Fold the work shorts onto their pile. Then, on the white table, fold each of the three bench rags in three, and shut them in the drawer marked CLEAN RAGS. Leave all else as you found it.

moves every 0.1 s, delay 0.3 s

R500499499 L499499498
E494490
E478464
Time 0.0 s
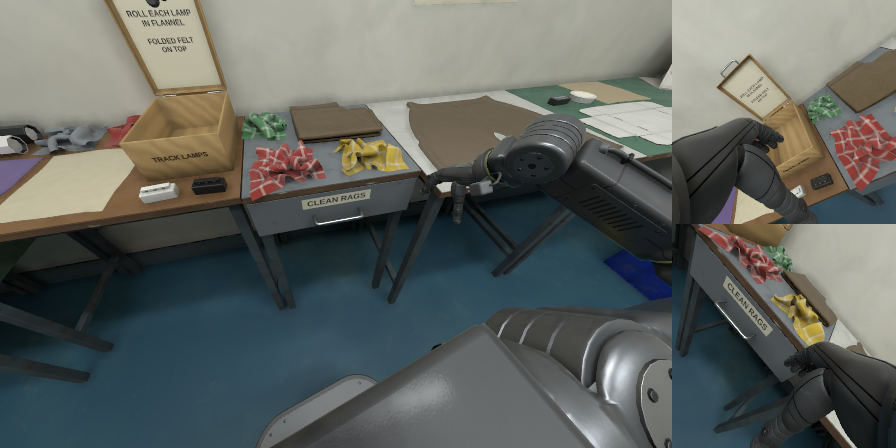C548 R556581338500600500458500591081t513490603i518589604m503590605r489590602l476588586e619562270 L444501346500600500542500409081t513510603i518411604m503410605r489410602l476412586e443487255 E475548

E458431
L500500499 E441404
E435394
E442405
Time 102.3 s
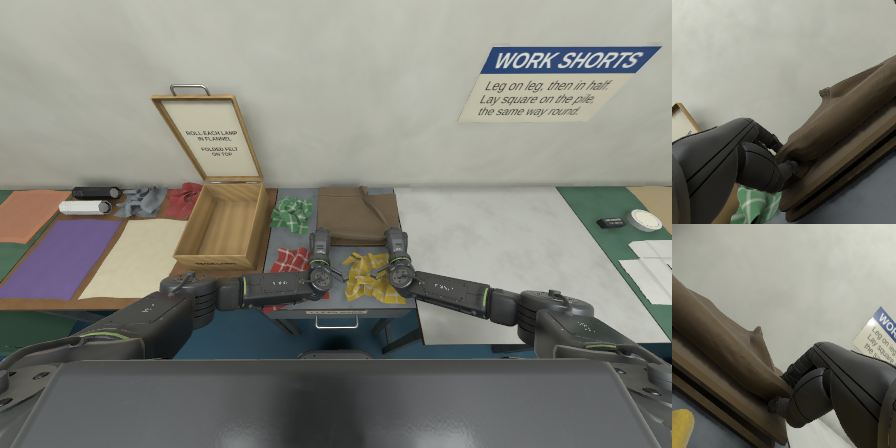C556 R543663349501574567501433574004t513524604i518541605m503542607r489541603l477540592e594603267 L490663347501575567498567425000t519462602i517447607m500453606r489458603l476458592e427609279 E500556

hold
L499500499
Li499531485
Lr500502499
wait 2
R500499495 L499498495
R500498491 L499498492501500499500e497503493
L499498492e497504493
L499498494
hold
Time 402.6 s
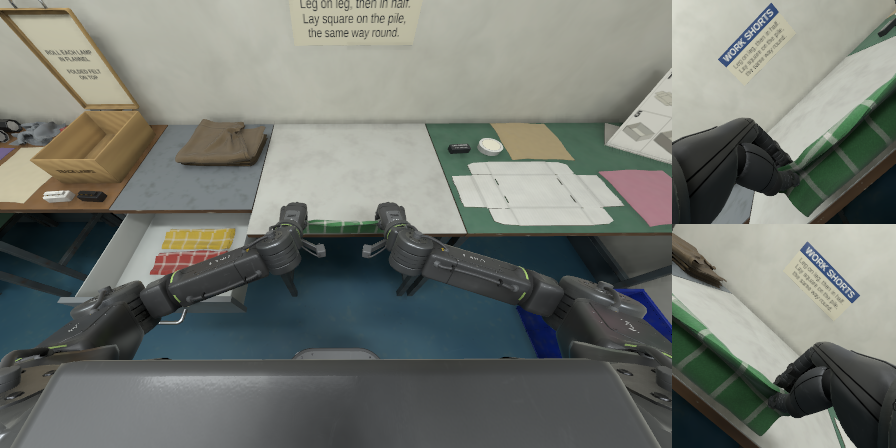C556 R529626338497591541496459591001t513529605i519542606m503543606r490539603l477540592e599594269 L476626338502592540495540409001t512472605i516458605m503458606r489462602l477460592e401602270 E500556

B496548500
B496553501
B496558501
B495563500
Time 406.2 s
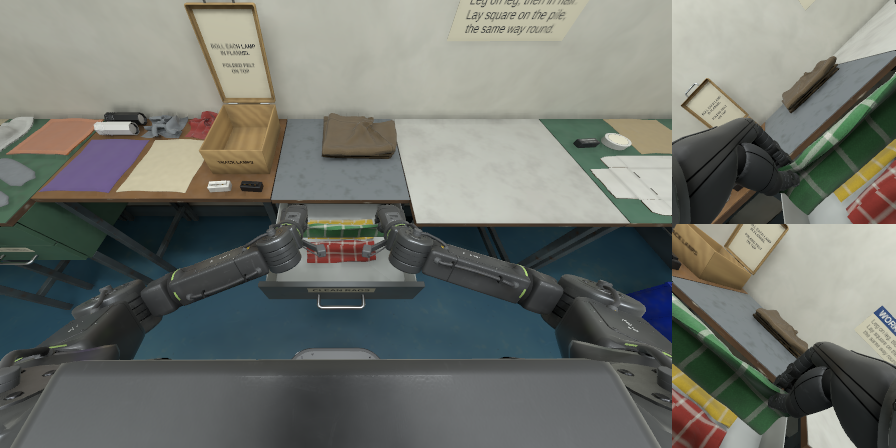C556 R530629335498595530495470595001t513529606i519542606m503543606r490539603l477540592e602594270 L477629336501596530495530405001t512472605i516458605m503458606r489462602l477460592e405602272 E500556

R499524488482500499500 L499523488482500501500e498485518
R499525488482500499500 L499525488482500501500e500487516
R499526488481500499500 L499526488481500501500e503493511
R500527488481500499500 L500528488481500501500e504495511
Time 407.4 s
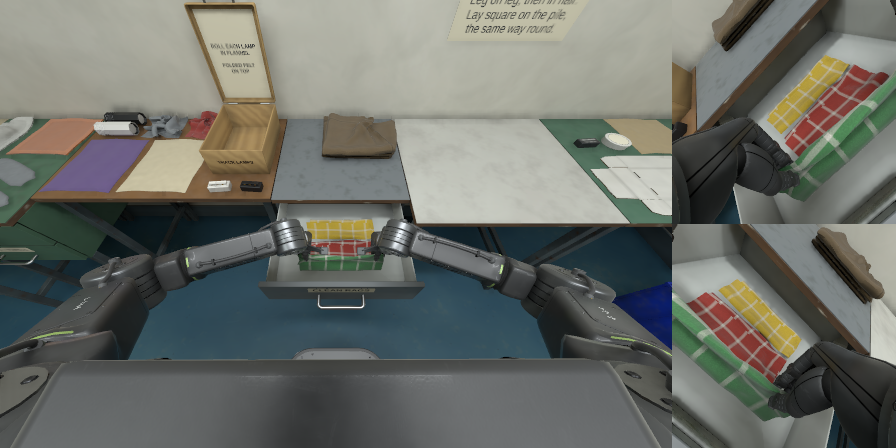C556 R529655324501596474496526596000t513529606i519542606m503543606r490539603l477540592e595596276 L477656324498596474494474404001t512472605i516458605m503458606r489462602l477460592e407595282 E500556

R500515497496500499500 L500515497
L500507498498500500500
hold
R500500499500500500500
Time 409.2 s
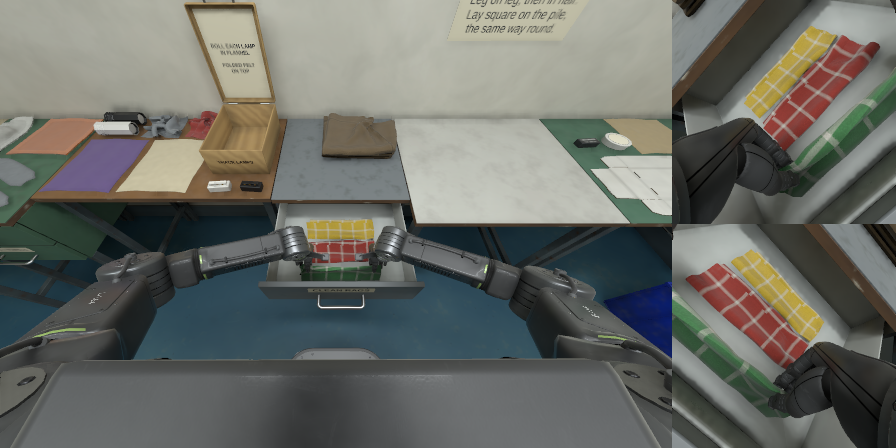C556 R529667320502593463496537593000t513529606i519542606m503543606r490539603l477540592e593598276 L477667320498593463494463407001t512472605i516458605m503458606r489462602l477460592e410596283 E500556

R500516498 L500515498499500500500
R500516501 L499516502
R501515506501500500500 L499515506501500500500
R500515509 L499515509502500500500
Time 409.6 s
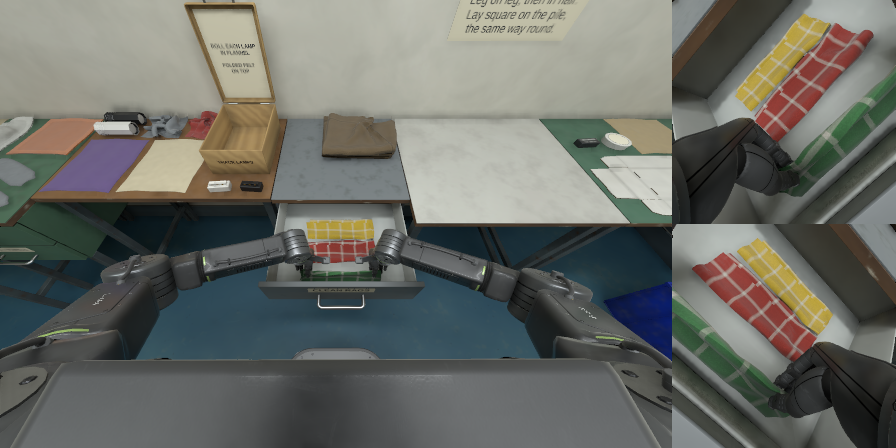C556 R530671317502591458496542591000t513529606i519542606m503543606r490539603l477540592e591600275 L477671318497591458494458409001t512472605i516458605m503458606r489462602l477460592e412598283 E500556

R500514511503500500500 L500514510503500500500
R501514510504500500500 L500514510504500500500
R501511508 L500511508
R500509505503500500500 L499509506503500500500
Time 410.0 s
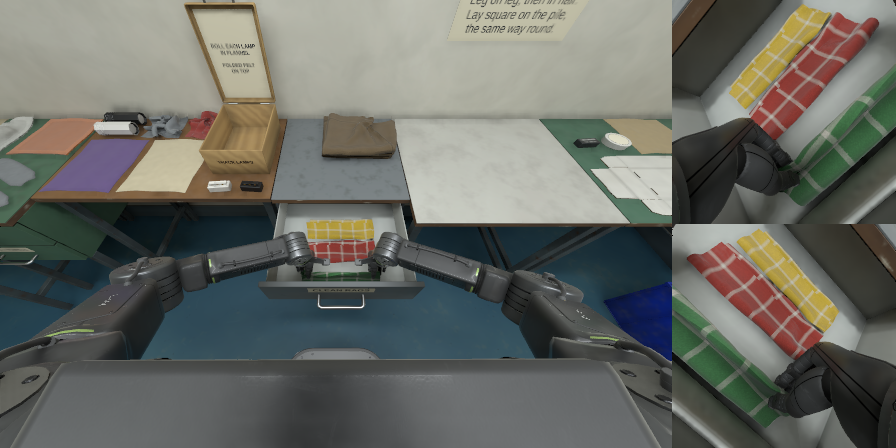C556 R530676320502591459496541591000t513529606i519542606m503543606r490539603l477540592e589601275 L477676320497591459494459409001t512472605i516458605m503458606r489462602l477460592e414600283 E500556

R500505503
hold
hold
L500500500
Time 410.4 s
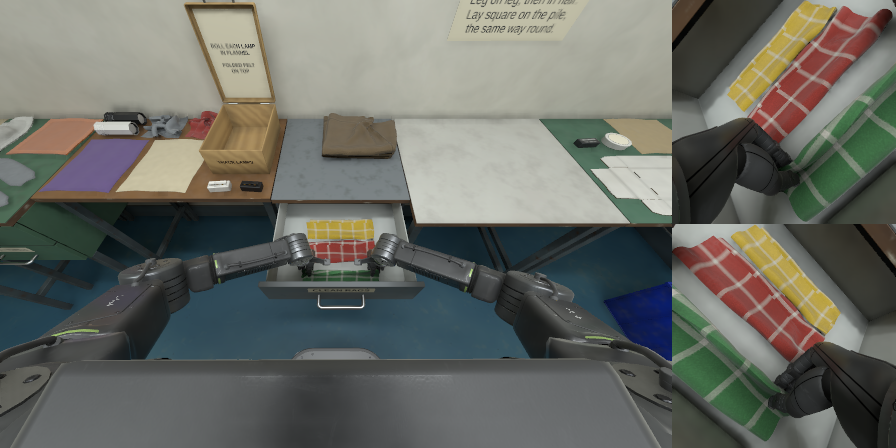C556 R530680322502592462496538592000t513529606i519542606m503543606r490539603l477540592e587602275 L477680323497592462494462408001t512472605i516458605m503458606r489462602l477460592e416601282 E500556

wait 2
R500499501t501520493i497489496 L500499501
R500499503499500500500t501514495i498495498m501498498r499505500l499504500 L499498503499500500500t501487495i501504498m500500498r500495501l499496500
R500498504498500500500t500501498i499509501m500508499r499515502l498511501 L499498504498500500500t501498498i501493500m500491500r500490501l498489501
R500498505t500493499i500514500m500512500r500516501l499520501 L499498505t500507499i501487501m500488500r499484501l499484500
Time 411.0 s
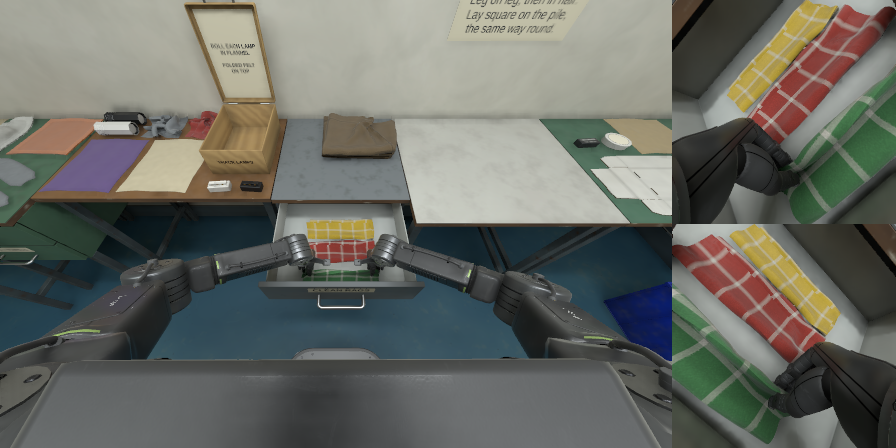C556 R530680323502593462496538593000t513529606i519542606m503543606r490539603l477540592e587603275 L477680323497593462494462408001t512472605i516458605m503458606r489462602l477460592e416601282 E500556

R500498505498500500500t500491499i500517500m500514499r500514499l501516500 L500498505498500500500t500509500i500484500m500486500r500485499l500487500
R500498505498500500500i500512498r501507499 L500497505498500499500t499509500i500489499
R500498504497500500500i500506499m500505500r500504499 L500498504497500499500t500504500i500496499m500495500r501494499l501494499
R500498505 L500498504m500499500
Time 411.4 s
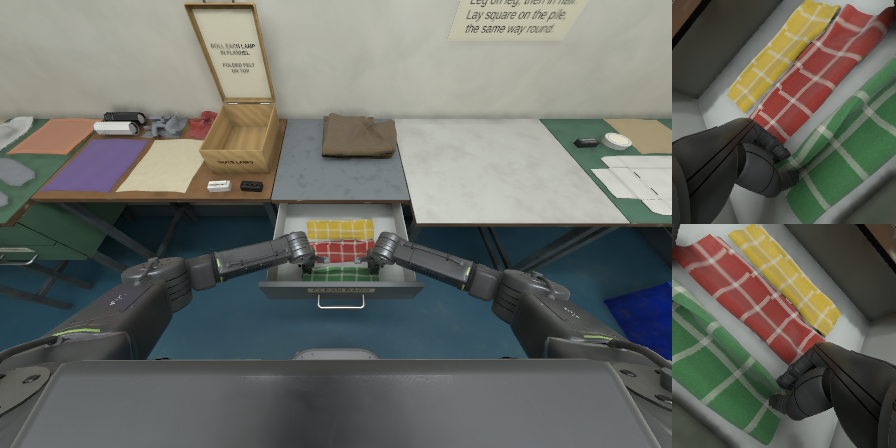C556 R530680324502592461496539592011t513527604i518550607m503551606r489552604l475554593e586602277 L477680325497592461494461408012t513473604i518449606m503449605r489450603l476448592e417600283 E500556

R500498505497500500500i500499500 L501498504497500500500r500499500l500497500
R500498504 L501498504
R500498503 L500498503
hold
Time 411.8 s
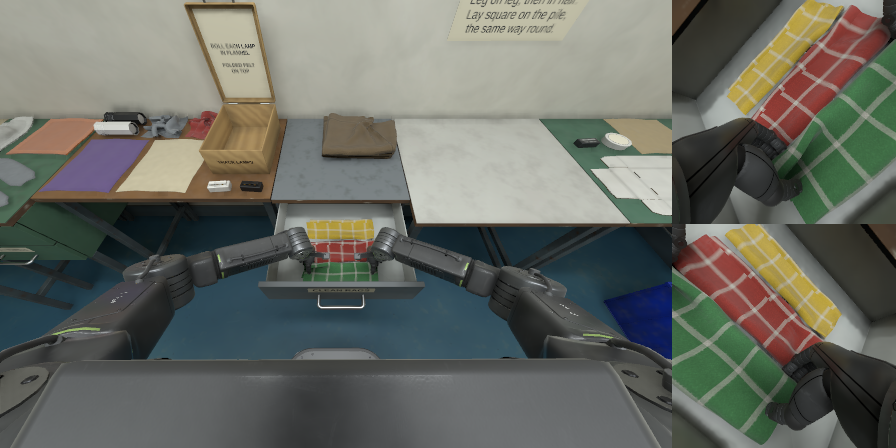C556 R530679326502591458496542591025t513521604i518559605m503558605r489558602l477560592e585602278 L477679326498591458494458409025t513480604i518442605m503442605r490441602l477441591e418600284 E500556

hold
hold
hold
hold
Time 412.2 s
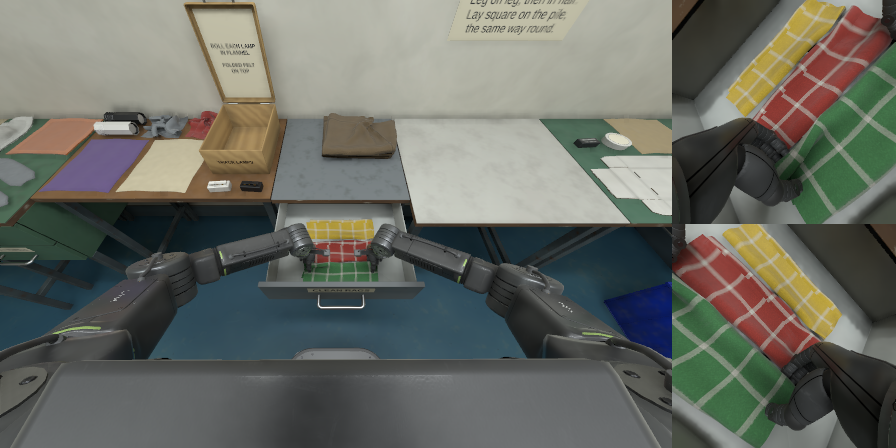C556 R530679327502590457496543590025t513520604i518558605m503558605r489558602l477560592e584602279 L477679327498590457494457410025t513480604i518442605m503442605r489441602l477440592e419600285 E500556

R501498501 L499498501
R502497502 L498497503
R503495504 L497495505501500500500
R503495505501500499500 L496495506
R504494506 L495495506
R505494507502500500500 L495495507502500500500
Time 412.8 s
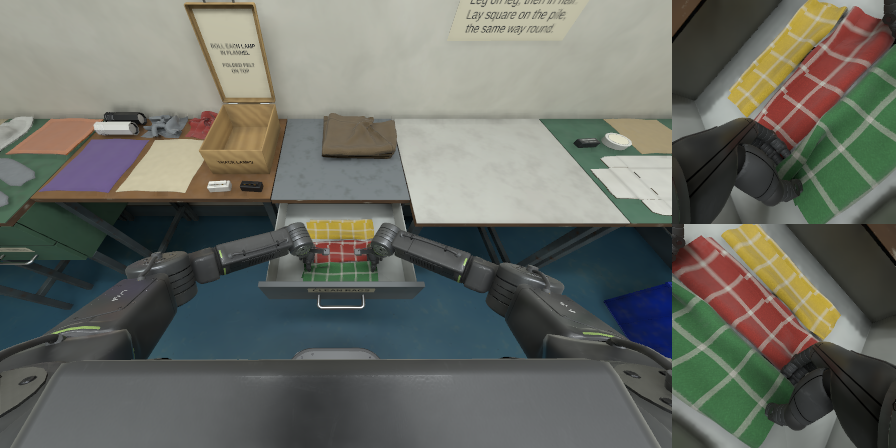C556 R530678327502590457496543590025t513520604i518558605m503558605r489558602l477560592e585601279 L476678328498590457494457410025t513480604i518442605m503442605r489441602l477440592e418599285 E500556

R507494507 L494494507
R508493507502500500500 L493493507502500500500
R508491507503500500500 L492490507503500500500e493492503
R508487506504500500500 L492487506504500500500
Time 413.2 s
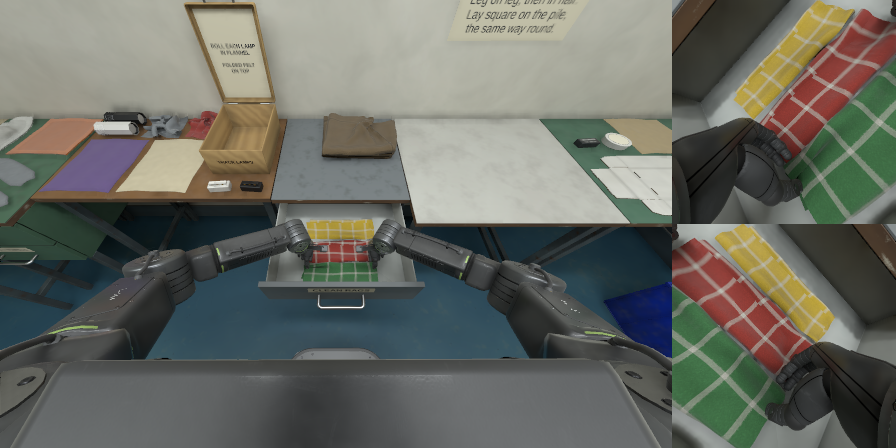C556 R532677330502591458496542591025t513520604i518558605m503558605r489558602l477560592e585600280 L475677331498591458494458409025t513480604i518442605m503442605r489441602l477440592e417598286 E500556

R508483505504500500500 L492483504504500500500
R507480503505500500500e514490500 L493480503505500500500
R507476500507500500500 L493476500507500500500
R506474498509500501500 L494474498509500499500
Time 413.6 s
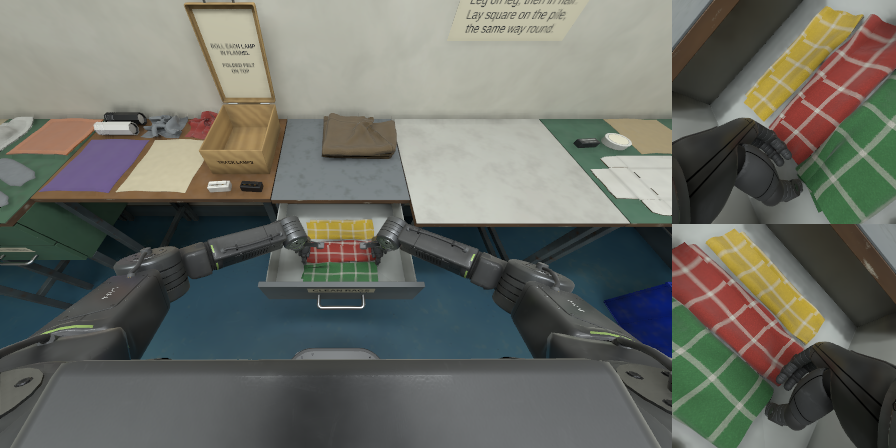C556 R534673332502592461496539592025t513520604i518558605m503558605r489558602l477560592e588599279 L472674333498592462494461408025t513480604i518442605m503442605r489441602l477440592e415596286 E500556

R505471495511500501500 L494471495511500499500
R505468493512500501500 L495468493512500499500
R505465491513500500500 L495465491512500499500
R504462489513500500500 L496463489513500499500
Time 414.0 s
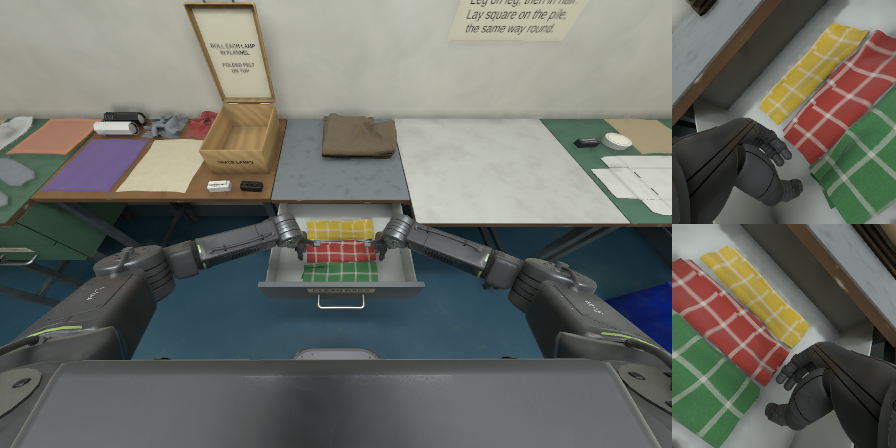C556 R536666332501595470496530595025t513520604i518558605m503558605r489558602l477560592e594595277 L470666333498595470494470405025t513480604i518442605m503442605r489441602l477440592e408593284 E500556

R503460487512499501500 L496460487513500499500e479488491
R502460486511500501500 L497459486512500500500
R501470489508500501500 L498469489508500500500
R501482493
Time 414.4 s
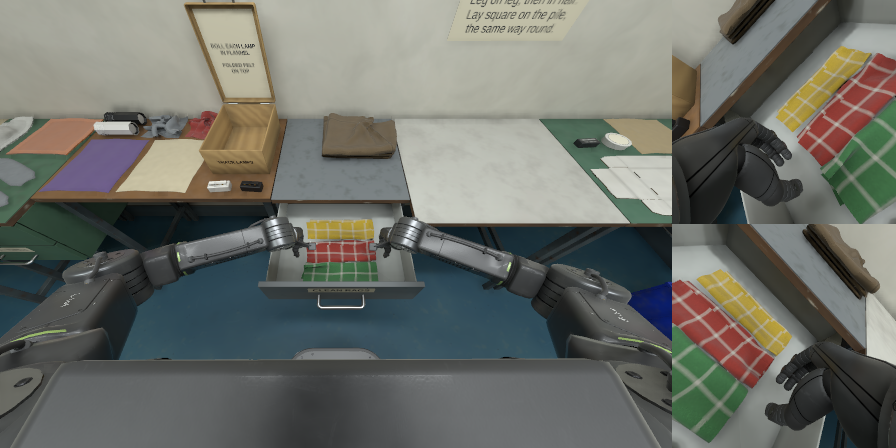C556 R538654330501599484496516599025t513520604i518558605m503558605r489558602l477560592e601592273 L469654331499599484494484401025t513480604i518442605m503442605r489441602l477440592e401591281 E500556

L500493497
hold
hold
hold
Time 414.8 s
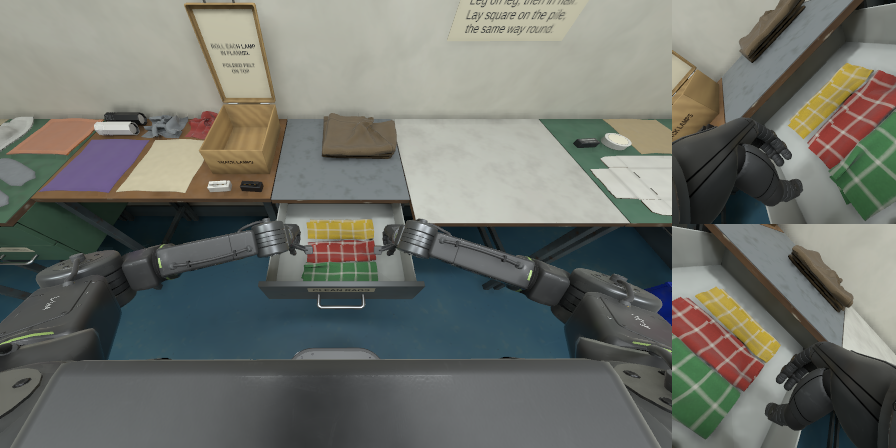C556 R538647328500600491496509599025t513520604i518558605m503558605r489558602l477560592e605590271 L468647329499600491494491401025t513480604i518442605m503442605r489441602l477440592e398588280 E500556

R502498493503500500500t500502500i500498500m500497500r500497500l500497499 L499498498502500500500t500503500i500497500m500497500r500497500l500497500
R504496487507500500500t500504500i500496500m500495500r500495500l500494499 L498497498503500500500t500509500i500491500m500491500r500491500l500491500
R506494478512500500500i500496500m500495500r500495500 L496495497505500500500t500514500i500486500m500486500r500487500l500486500
R508492471516500500500t500504500i500496500m500494500r500495500l500495500 L494494496506500499500t500517500i500483500m500483500r500483500l500484498
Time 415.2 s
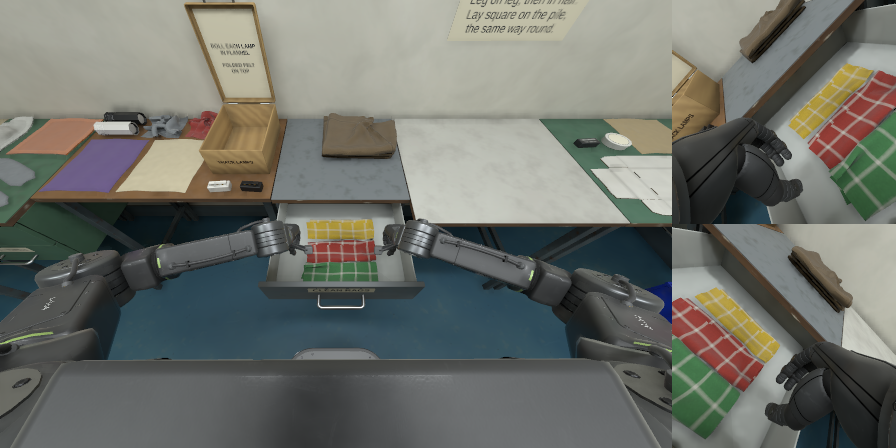C556 R538646328500600491496509600024t513521604i518557605m503558605r489557602l477559592e605590270 L468646329499600491494491401026t513480604i518442605m503441605r489441602l477439592e398588280 E500556

R508492466519500501500t499503500i500495500m500494500r500495500l500496500e519494469 L494492495507500499500t500515500i500485500m500486500r500485500l500488497
R508493464520500501500t499503500m500494500r500494500l500496500 L493492495507500499500m500491500l500493497
R506495463521499502500t500503500i500495500m500494500r500494500l500495500 L493492495507500500500
R505497462521499501500t500504500i500495500m500494500r500494500l500496500 L493492495507500500500
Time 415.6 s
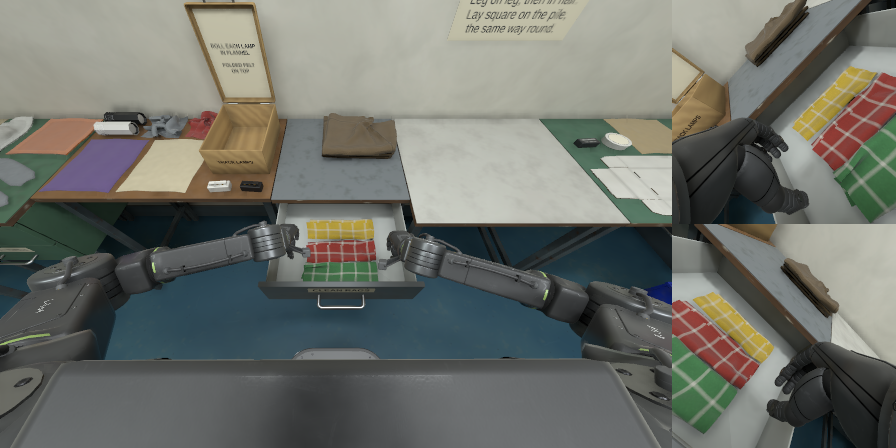C556 R541645320501600507496493600013t513525604i518552605m503551606r489551602l477552591e610589263 L467645328500600497494497400062t513497605i518423605m503423605r489423602l477422591e395588277 E500556

R504500461521500501500t500504500i500495500m500495499r500495500l500495500 L492492495507500500500
R504502460520500501500t500504500i500495500l501496500 L492492496507500499500
R503504460520500501500t500504500i500495500m500498500 L492492496507500499500
R502506462521500501500t500504500 L492492496507500499500
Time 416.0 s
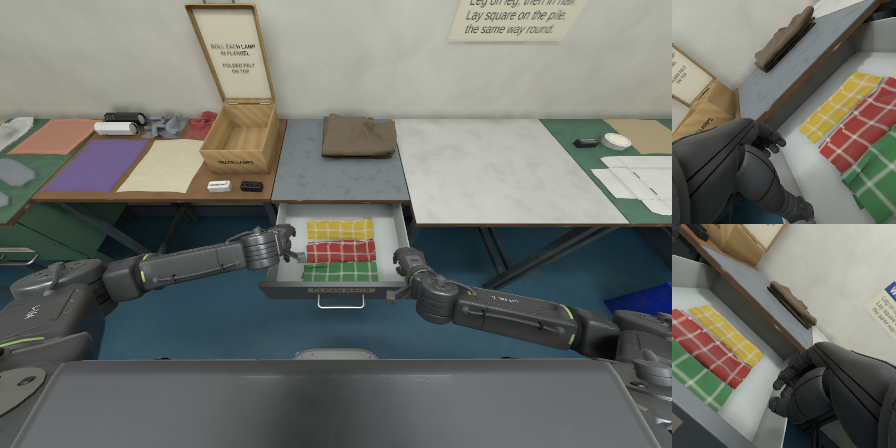C556 R543643310499596529496471596003t513529604i518546605m503543605r489544603l476547591e614589252 L465643327500600505494505400070t513502604i518419605m503419605r489419602l477421590e393587275 E500556

R501508465521500501500t500504500l500499500e496512468 L493493496508500500500
R500511470521500502500t500504500e492515467 L492493496508500500500
R498518474521499501500t500504499i500497499m501499499e487520467 L492493495508500500500
R496526478521499501500t501509497i499494498m501498499e481525469 L491493495508500500500
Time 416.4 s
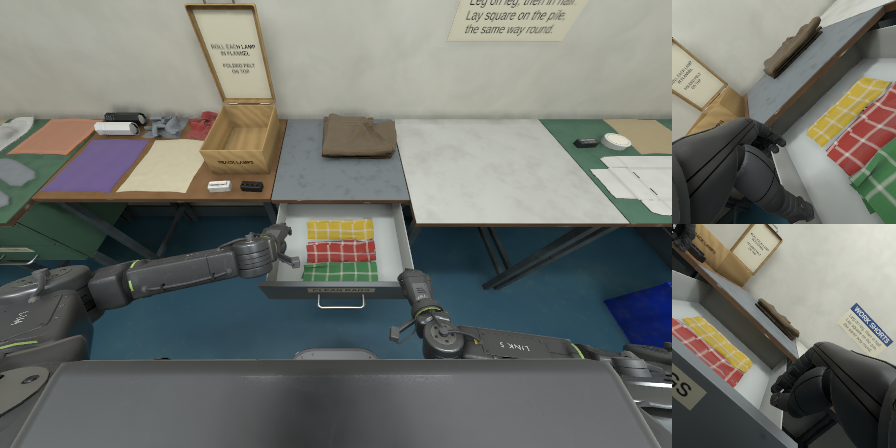C556 R544645299499587550496450587000t513533604i518543606m503542606r489542602l477544591e614591242 L462640326501599513494513401070t513502604i518419605m503419605r489419602l477421590e390586272 E500556

R493533482521499501500t501504499i499497499m500499500e473530470 L491493495508500500500
R492538486520500501500t501504499i499497499m500499500e466533471 L492493495508500499500
R490541495517500501500t501503499i500497499e461534474 L492494495508500499500
R489541504514500501500e458533480 L492495495508500499500
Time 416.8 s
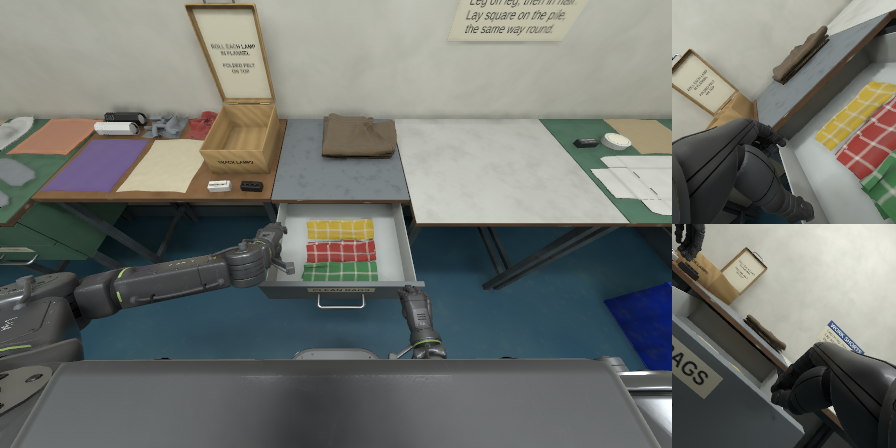C556 R543651293497573568497432573000t512535604i518542606m504541605r489542602l477544591e609598232 L460638326501598521494521402070t513502604i518419605m503419605r489419602l477421590e387585268 E500556

R489536510510499500500e461528486 L493495496507500500500
R492529512507500500500e468522491 L494496497506500500500
R495519509e479514495
hold
